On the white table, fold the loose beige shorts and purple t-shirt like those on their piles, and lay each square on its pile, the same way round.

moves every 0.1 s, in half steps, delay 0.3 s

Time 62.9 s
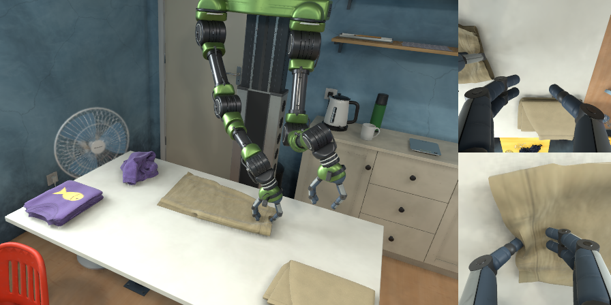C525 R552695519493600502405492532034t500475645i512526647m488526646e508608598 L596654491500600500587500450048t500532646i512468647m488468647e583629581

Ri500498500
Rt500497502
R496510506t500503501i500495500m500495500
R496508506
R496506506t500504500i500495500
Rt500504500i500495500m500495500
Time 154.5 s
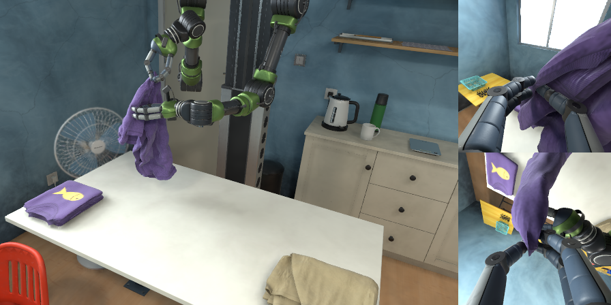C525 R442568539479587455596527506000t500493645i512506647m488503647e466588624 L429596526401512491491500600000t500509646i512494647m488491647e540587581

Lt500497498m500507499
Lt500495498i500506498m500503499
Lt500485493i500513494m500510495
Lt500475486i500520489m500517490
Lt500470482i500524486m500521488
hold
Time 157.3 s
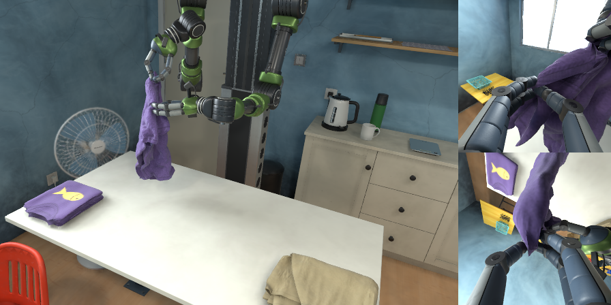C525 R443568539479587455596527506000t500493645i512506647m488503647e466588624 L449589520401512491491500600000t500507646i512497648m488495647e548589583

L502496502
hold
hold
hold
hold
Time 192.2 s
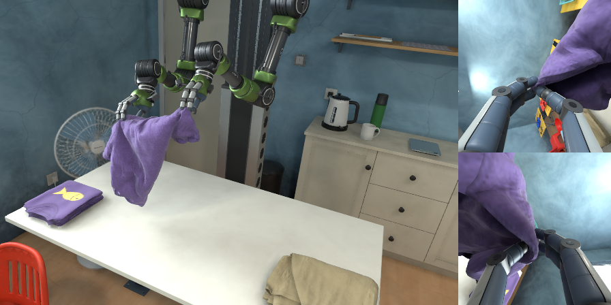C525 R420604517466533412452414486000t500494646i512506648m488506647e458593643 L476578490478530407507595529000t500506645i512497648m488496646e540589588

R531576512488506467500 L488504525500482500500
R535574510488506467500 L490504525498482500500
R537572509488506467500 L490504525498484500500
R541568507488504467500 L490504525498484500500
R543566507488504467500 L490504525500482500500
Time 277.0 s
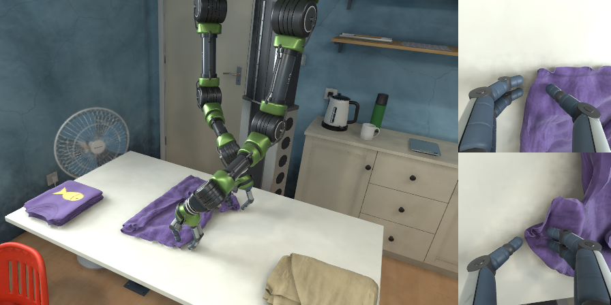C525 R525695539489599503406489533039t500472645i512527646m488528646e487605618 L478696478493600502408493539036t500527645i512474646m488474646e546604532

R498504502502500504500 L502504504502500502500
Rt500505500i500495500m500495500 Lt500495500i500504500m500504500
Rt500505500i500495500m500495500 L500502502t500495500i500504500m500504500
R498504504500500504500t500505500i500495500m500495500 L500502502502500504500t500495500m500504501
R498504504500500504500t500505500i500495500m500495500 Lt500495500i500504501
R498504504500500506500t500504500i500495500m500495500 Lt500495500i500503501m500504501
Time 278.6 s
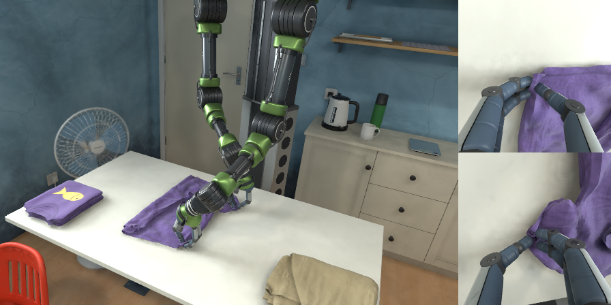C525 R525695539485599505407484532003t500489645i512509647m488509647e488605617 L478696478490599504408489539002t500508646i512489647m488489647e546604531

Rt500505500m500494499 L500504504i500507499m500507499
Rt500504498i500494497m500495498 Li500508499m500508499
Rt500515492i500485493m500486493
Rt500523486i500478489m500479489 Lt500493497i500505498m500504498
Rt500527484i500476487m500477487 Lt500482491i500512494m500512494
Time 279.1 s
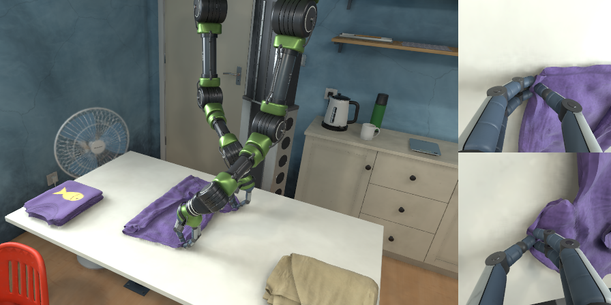C525 R525695539484599505407483532000t500492646i512506648m488506648e488605617 L478696478489599504409488539000t500508647i512493648m488492648e546604532

Ri500476487 Lt500473485i500519490m500519490
Lt500470482i500522488m500522488
hold
hold
hold
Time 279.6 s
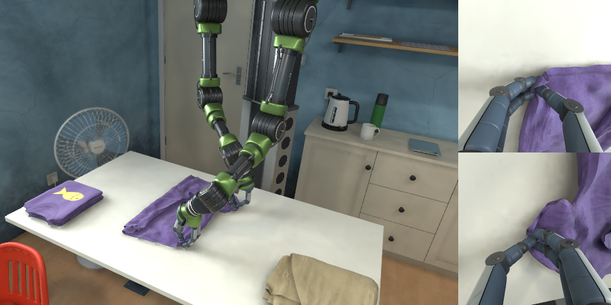C525 R524696539484599505407483532000t500494645i512505648m488505647e488605617 L478696478489599505409488539000t500508646i512495647m488494647e546604531

hold
R498498504500500498500 L500500504500500498500
R498492504500500494500 L498496504498500496500
R496484504497502488500 L496490504497502492500
R496476504495502484500 L494484504495502488500
R496472504495504482500 L494478504495502486500
R496470506493504482500 L494478504493502486500
R494474504495504484500 L494480504495502488500
R496478504495502486500 L494484504
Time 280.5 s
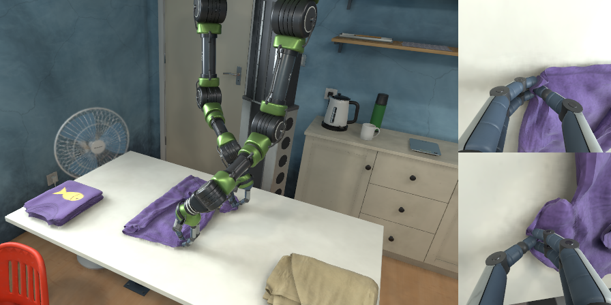C525 R524694540489599504406488533000t500494645i512505648m488505647e486606619 L478695479492600504408491539000t500506646i512496647m488494647e546604532

R498486502 L496490502498500494500
hold
hold
L500498502500500500500
hold
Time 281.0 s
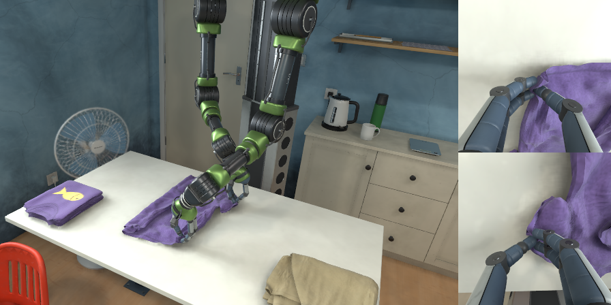C525 R523689540500600501406500535000t500494645i512505648m488505647e484606625 L477691479500600500409500540000t500506646i512496647m488494647e545604533

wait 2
R500496502 L500496502
R500490504498500498500 L500496502498500498500
R498482504498502496500 L498492502498500496500
R494478506498502494500 L494490502498502494500
R491470509495504492500 L490488503495502492500
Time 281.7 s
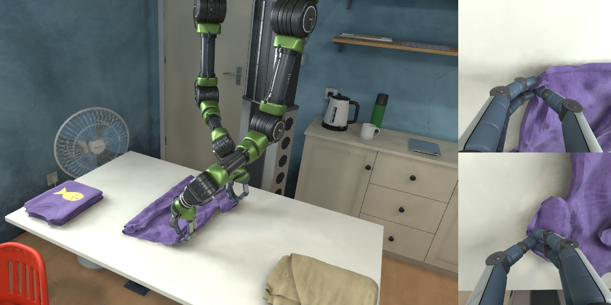C525 R523688540500600501406500535000t500494645i512505648m488505647e484606625 L476691479500600500409500540000t500506646i512496647m488494647e545604533

R487466511495504490500 L488486503495502490500
R481460515495504490500 L484486505493502488500
R475458518495504488500 L482484505493502486500
R466454523493506486500 L478484508493502484500
R458454527493506484500 L474484508493502482500
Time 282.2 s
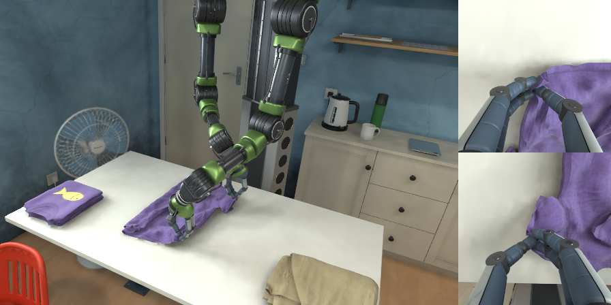C525 R522682541505600498407506537000t500494645i512505648m488505647e483606631 L475689479506600497409506541000t500506646i512496647m488494647e544604533

R446454534493506482500 L469486512493500482500
R438458536493504482500 L467488514493500482500
R433468539493504482500 L465490515493500482500
R431478539493504484500 L465492513493500484500
R431492539493502484500 L467498514493500484500
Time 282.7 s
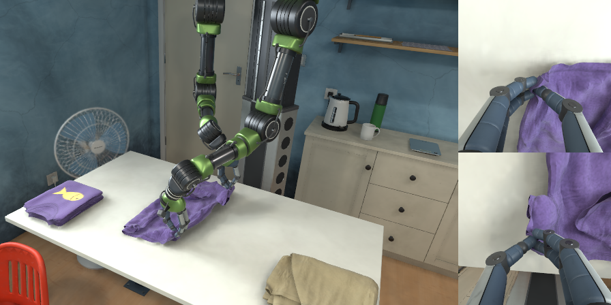C525 R513673547516598493410518540000t500494645i512505648m488505647e482605642 L470686481517598492411519541000t500506646i512496647m488494647e539603531

R431500539493500484500 L467502514493500484500
R430508537491500483500 L467506514493500484500
R430512535491500483500 L467508514493500486500
R432518535493500484500 L469508512493500486500
R436524535495500486500 L473510512493500488500
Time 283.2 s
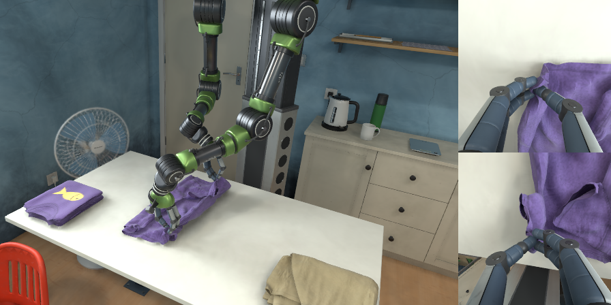C525 R499671554528595487414531540000t500494645i512505648m488505647e488603650 L463686483529595487414531540000t500506646i512496647m488494647e530600529

R442532532495500488500 L475510512493500488500
R446540530495500490500 L477512512493500490500
R452544526495500490500 L479512512495500490500
R458544523495500492500 L481514509495500490500
R465542521498500494500 L484512507
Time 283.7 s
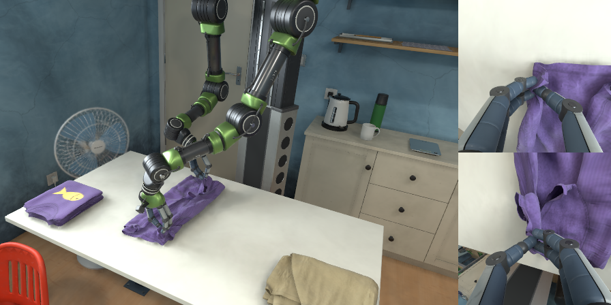C525 R487675560537591483417541539000t500495645i512505648m488505647e494603647 L458688485536592483417540539000t500506646i512496647m488494647e523597527

R473538516 L488512505498500496500
R481532513500500498500 L492510505
R487526509 L494508502498500498500
R490520507 L496508504
R494516504500500500500 L498506502
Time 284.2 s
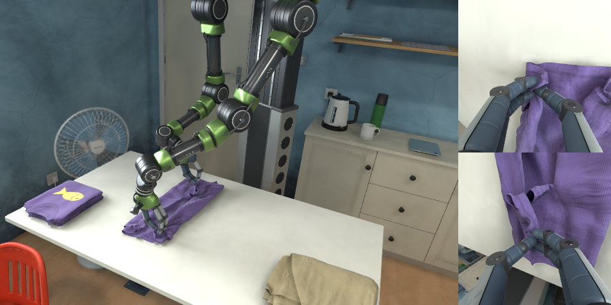C525 R479685564542589480420546537000t500495645i512505648m488505647e493605640 L454691487541589481419545538000t500506646i512496647m488494647e514592525

R496512504 L498504502
R498508502
R500504502500500500500 L502502502
L502500500500500500500
hold
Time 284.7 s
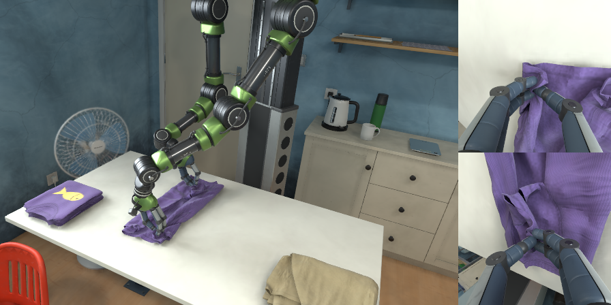C525 R477688565542588480420547537000t500495645i512505648m488505647e492605638 L453692487542589480420546537000t500506646i512496647m488494647e511591524

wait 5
R502498500
hold
hold
R498500502 L504498500
R494500504 L506496500
R488500507 L508496499
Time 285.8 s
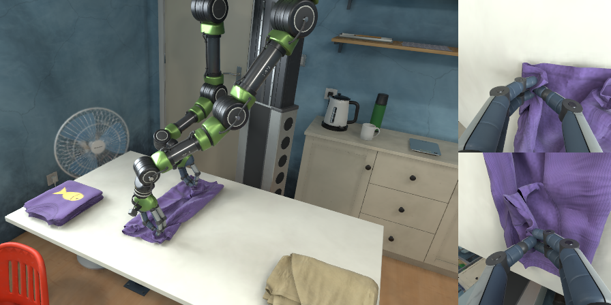C525 R477688565542588480420547537000t500495645i512505648m488505647e492605638 L453693487542589480420546537000t500506646i512496647m488494647e510590524

R486502507500500502500 L508496497
R485502509 L508498497502500502500
R487504509502500504500 L508498497502500504500
R489506509502500504500 L508500499
R490508507504500506500 L506502500502500506500
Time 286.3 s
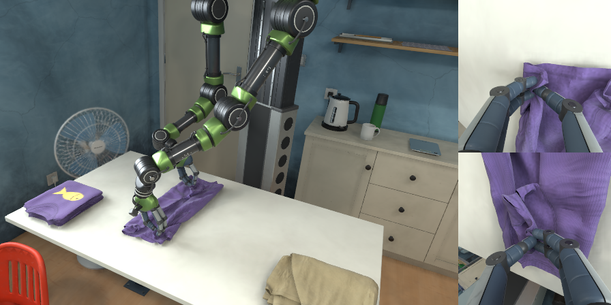C525 R475688566542589480420546537000t500495645i512505648m488505647e492605637 L454692486542589480420546537000t500506646i512496647m488494647e512591524

R492508507 L506504500
R496506504502500504500 L506504500502500504500
R498504504 L504502500
R500502502
hold
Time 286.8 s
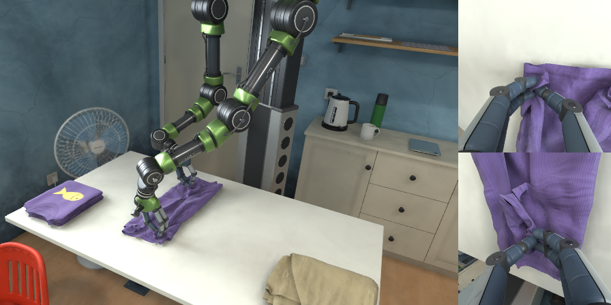C525 R473690568539590482418543538000t500495645i512505648m488505647e491605636 L455693486539590482418543538000t500506646i512496647m488494647e514593524

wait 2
R502498502503498508500t500521487i500480489m500480489 L502498500503500508500t500476485i500518490m500518490
R500498502505498514500t500507495i500494495m500494495 L502498500505500514500t500491493i500505495m500506495
R500496502507500520500t500489500i500511499m500511499 L502496502507500520500t500509499i500490499m500491499
R498496502509500519500t500483501i500516499m500516499 L500496502510500521500t500515500i500486500m500486500
R498496502510500521500t500481502i500518500m500518500 L500496502510500523500t500517501i500483501m500485501
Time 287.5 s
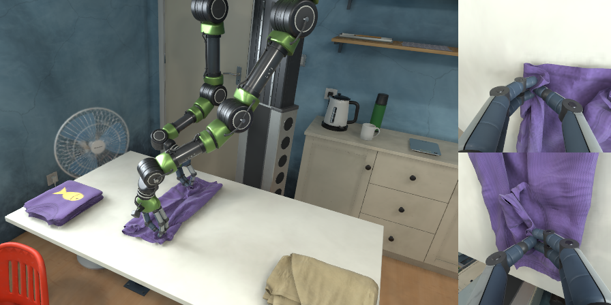C525 R472690568538591482418542538000t500495645i512505648m488505647e492605636 L455693486538591483418542538000t500506646i512496647m488494647e515593524

R496498502509500519500t500490501i500510500m500510500 L498496502510500523500t500510501i500489501m500490501
R494498502509500519500 L494496502510500521500t500503500i500496500m500497500
R492498503509500519500t500501500 L492498503507500520500
R490500505509500519500t500501500 L490498505507500518500t500498500i500502500m500502500
R488500505507500520500 L490498507507500518500t500494498i500505499m500505499
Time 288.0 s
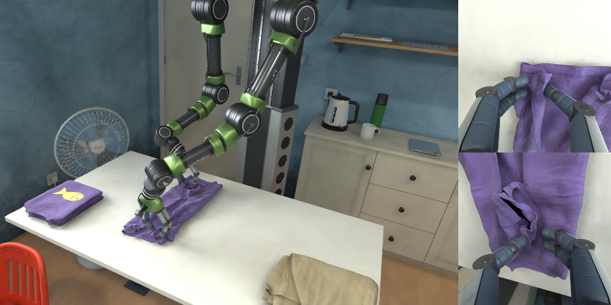C525 R471690568524596489412527540028t500477645i512522646m488521646e494605641 L454693486523597489412526541025t500522645i512479646m488479646e524598526

R488502505507500520500 L489498509507500518500t500491497i500507498m500507498
R486500505507500520500 L485498509507500516500i500506498
R482500505505500516500 L481498509505500512500t500498500i500503500m500503500
R478500508505500512500 L477500512505500508500i500500501m500500501
R476502508503500508500 L473498514502500506500t500503502i500499501m500499501
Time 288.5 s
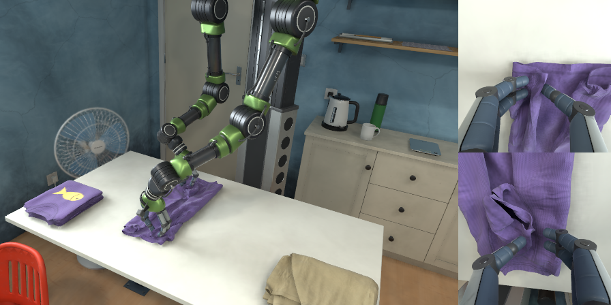C525 R469690569511599495410512542027t500478645i512522646m488522646e494604644 L452693487511599494410512542013t500515643i512485645m488485645e527599526

R474502508505500508500 L471498516502500506500
R474502508505500508500 L471498514502500506500
R476500508503500508500 L475498514
R482498507503500508500 L479496512502500504500t500501501i500499501m500499501
R488494505 L481492509
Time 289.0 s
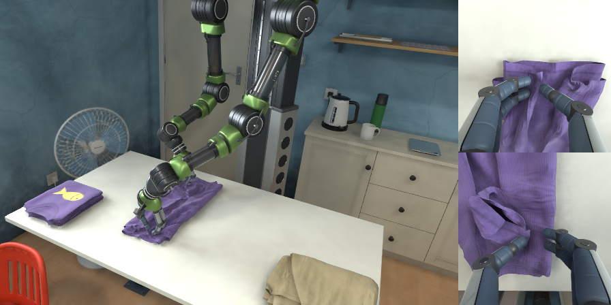C525 R464691571504600498409504542027t500478645i512522646m488522646e494604643 L446693490506600497409506542013t500516644i512486646m488485646e524598526

R492486501 L487486509t500505501i500495501m500495501
R494478498 L488476507500500502500
R496468496 L492468507
R495462492 L494462504
R499462490 L498460504
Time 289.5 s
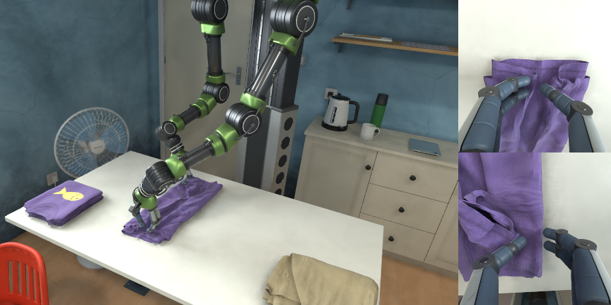C525 R460690571500600500409500542027t500478645i512522646m488522646e494604643 L442692492504600498409504542019t500519646i512483647m488483647e522597526

R505464486 L500460504502500502500
R515468479 L502462504
R524468472 L504464504502500504500
R534468468 L506464502
R543468461 L508464501
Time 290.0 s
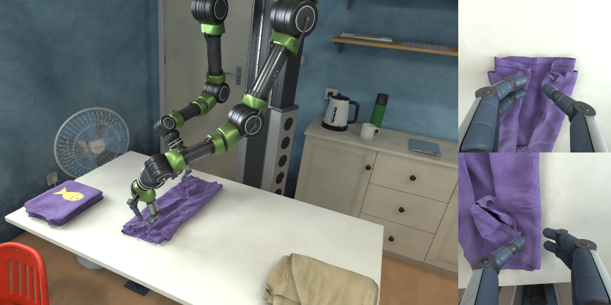C525 R460683569500600500409500542027t500478645i512522646m488522646e494604643 L441684493503600499409503542024t500521646i512480647m488480647e526599528

R551468456500500500500 L510462503500500502500
R553470454 L510462503
R542478467 L508472503502500502500
hold
hold
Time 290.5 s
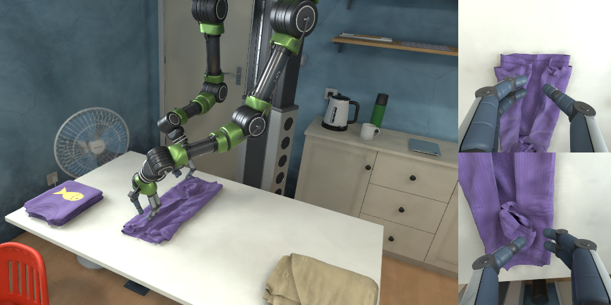C525 R467676562499600500409499542027t500478645i512522646m488522646e491604644 L442677493501600499409501542024t500521646i512480647m488480647e530600530

hold
L500498500
hold
hold
R502500500
R506502498
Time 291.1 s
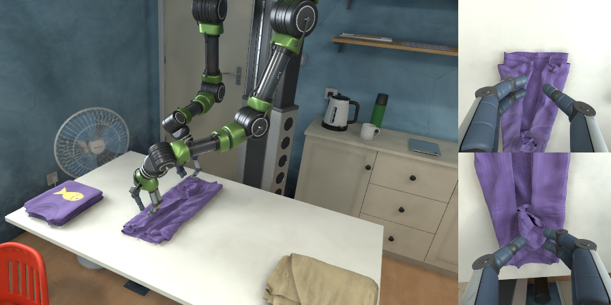C525 R471674559500600500409500542027t500478645i512522646m488522646e490604644 L442675493500600500409500542024t500521646i512480647m488480647e530601530

R508504495
R510506493
R510506493
R511508491
R512508493
R511508491
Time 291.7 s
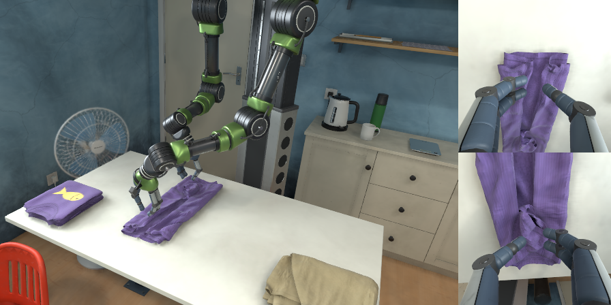C525 R472675557500600500409500542027t500478645i512522646m488522646e489605643 L442675493500600500409500542024t500521646i512480647m488480647e530601530

R511508491
R509508491
R510508493
R510510493
R510510493
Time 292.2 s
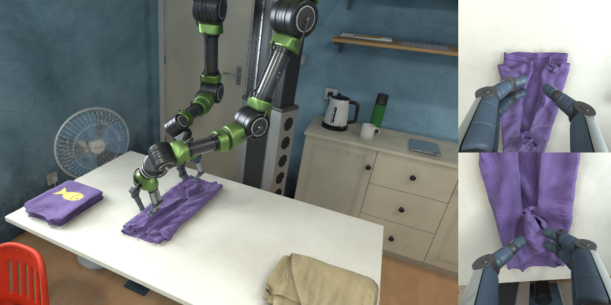C525 R474677556500600500409500542027t500478645i512522646m488522646e488605642 L442675493500600500409500542024t500521646i512480647m488480647e530601530

R510510493
R508510493
R508510495
R506512496
R506512496
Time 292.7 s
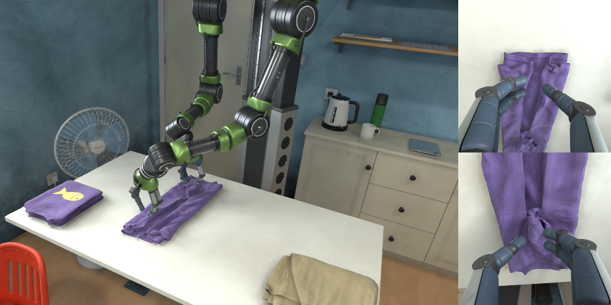C525 R476679554500600500409500542027t500478645i512522646m488522646e487605641 L442675493500600500409500542024t500521646i512480647m488480647e530601530

R504514496
R504514498
R502514500
R498512500
R496512502
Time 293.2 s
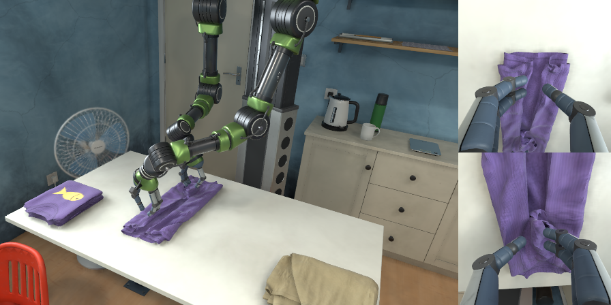C525 R476682553500600500409500542027t500478645i512522646m488522646e487605640 L442675493500600500409500542024t500521646i512480647m488480647e530601530

R494512504
R492512505
R492512505
R492512505
R492510505
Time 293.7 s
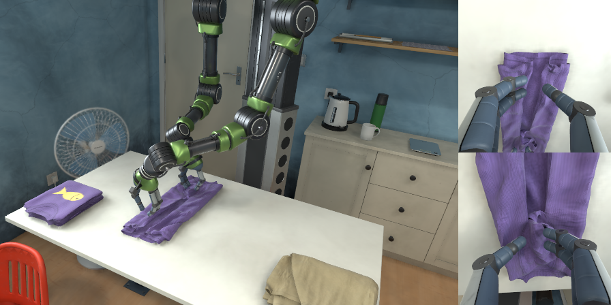C525 R476685553500600500409500542027t500478645i512522646m488522646e487605639 L442675493500600500409500542024t500521646i512480647m488480647e530601530

R490510505
R490508505
R490508505
R490508505
R490510505
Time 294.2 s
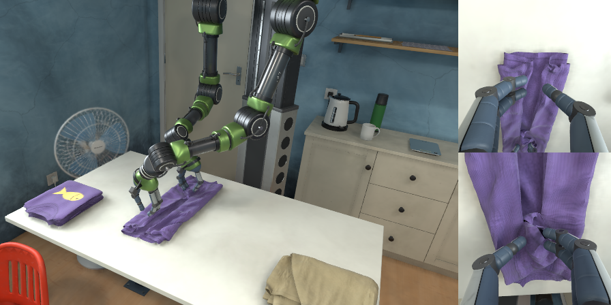C525 R474687554500600500409500542027t500478645i512522646m488522646e487605638 L442675493500600500409500542024t500521646i512480647m488480647e530601530

R490508505
R490508505
R488508507
R488508507
R488508507
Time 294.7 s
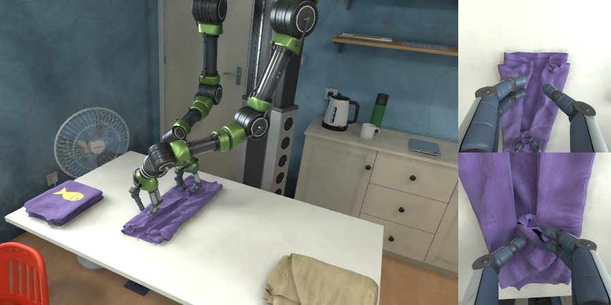C525 R471689555500600500409500542027t500478645i512522646m488522646e487605638 L442675493500600500409500542024t500521646i512480647m488480647e530601530

R490506507
R488506507
R490504507
R490504507
hold
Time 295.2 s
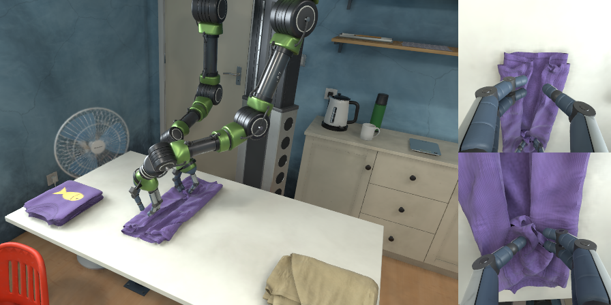C525 R469691556500600500409500542027t500478645i512522646m488522646e487606637 L442675493500600500409500542024t500521646i512480647m488480647e530601530

hold
hold
hold
R500490502
R500478502
R498464502
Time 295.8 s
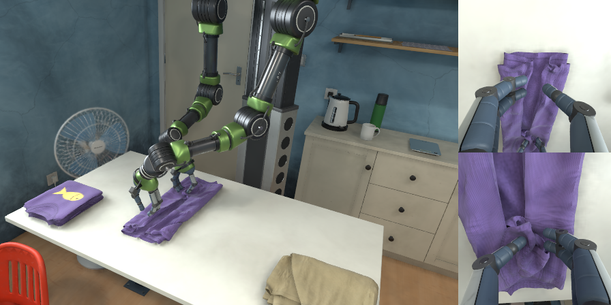C525 R468691557500600500409500542027t500478645i512522646m488522646e487606637 L442675493500600500409500542024t500521646i512480647m488480647e530601530

R494452502
R490446503500498500500
R486444503500494500500
R480444503500490500500
R474448502500488500500
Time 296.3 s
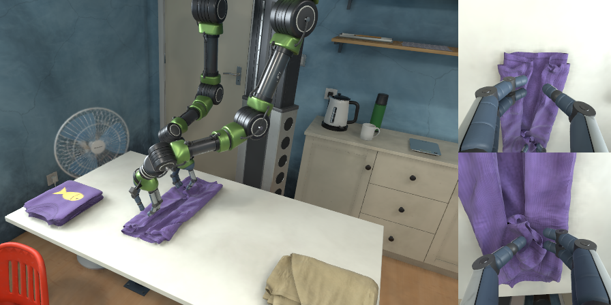C525 R466684557500600500409500542027t500478645i512522646m488522646e488605638 L442675493500600500409500542024t500521646i512480647m488480647e530601530

R474454500500490500500
R478464500500492500500
R486478501
hold
hold
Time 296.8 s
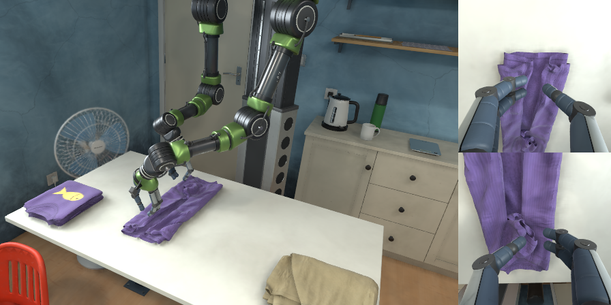C525 R462675557500600500407500536027t500478645i512522646m488522646e488605637 L442675493500600500409500542024t500521646i512480647m488480647e530601530

R500498500
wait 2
R512500499500498498500
R522500496500496496500
R540500493498494494500
R551502490497494492500
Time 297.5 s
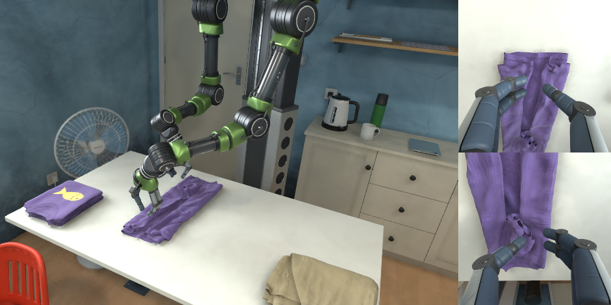C525 R461673557500600500406500534027t500478645i512522646m488522646e488606637 L442675493500600500409500542024t500521646i512480647m488480647e530601530

R563504489497492490500
R573508487497490486500
R579512486495488484500
R579516484495486482500
R571520487495486480500
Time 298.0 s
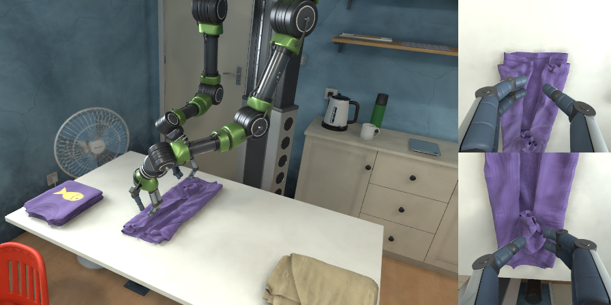C525 R471674555506600499405506530027t500478645i512522646m488522646e487605638 L442674493500600500409500542024t500521646i512480647m488480647e530601530

R557524488495486480500
R542532493495488484500
R526540496497492490500
R516550499
R510554499
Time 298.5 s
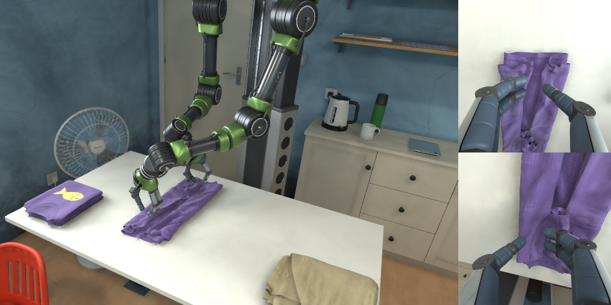C525 R485678552518598496404518520027t500478645i512522646m488522646e486606636 L442675493500600500409500542024t500521646i512480647m488480647e530601530

R504548500
R496536502
R482522505
R469514508
R461506509
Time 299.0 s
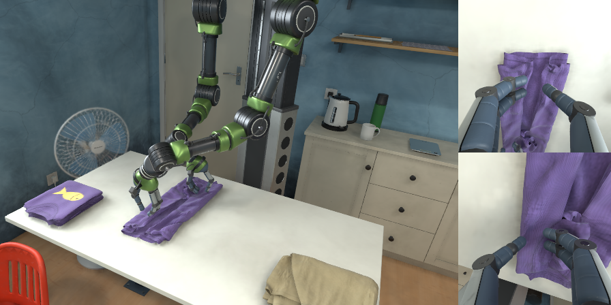C525 R486688551520598496404521518027t500478645i512522646m488522646e485606633 L442675493500600500409500542024t500521646i512480647m488480647e530601530

R457504509
R457502509
R455502511500500500500
R455502511
R453502511
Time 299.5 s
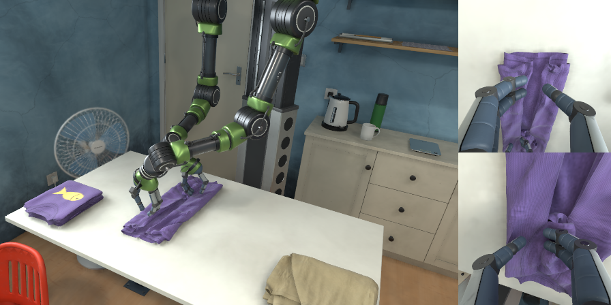C525 R479690553520598496404521518027t500478645i512522646m488522646e484606631 L442675493500600500409500542024t500521646i512480647m488480647e530601530

R453500509
R453500509
R455500509
R459500511
R465492509
